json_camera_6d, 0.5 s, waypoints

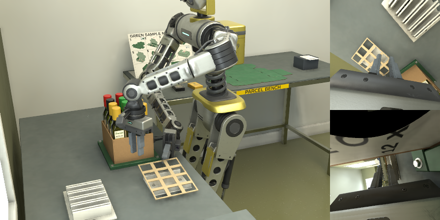R 0 182 1543, -18 49 -85, -3 86 50, 15. L -92 133 1357, 3 94 35, -76 -21 61, 22. Base. Camera 1522, -3 -94 -35
{"right": {"position": [0.000, 0.182, 1.543], "rotation": [-0.983, -0.112, 0.143, -0.025, 0.863, 0.504], "gripper": 0.015}, "left": {"position": [-0.092, 0.133, 1.357], "rotation": [-0.648, 0.284, -0.707, -0.761, -0.208, 0.614], "gripper": 0.022}, "base": [0.000, 0.000, 0.000]}

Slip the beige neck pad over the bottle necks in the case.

{"right": {"position": [0.000, 0.169, 1.538], "rotation": [-0.983, -0.111, 0.144, -0.024, 0.863, 0.505], "gripper": 0.000}, "left": {"position": [-0.092, 0.133, 1.357], "rotation": [-0.648, 0.284, -0.707, -0.761, -0.207, 0.614], "gripper": 0.022}, "base": [0.000, 0.000, 0.000]}
